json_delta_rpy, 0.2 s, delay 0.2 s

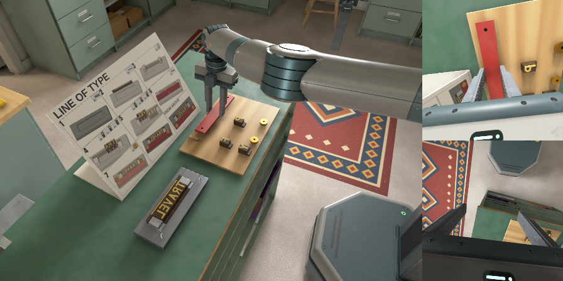R 425 -176 1095, 0 0 -100, 0 100 0, 128. L 744 56 882, 1 7 -100, -99 12 0, 37. Camera 450 789 1604, 27 -62 -74, -93 -37 -3

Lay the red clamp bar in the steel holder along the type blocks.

{"left": {"position": {"x": -0.2, "y": 1.9, "z": 22.4}, "grip": 0.00}}
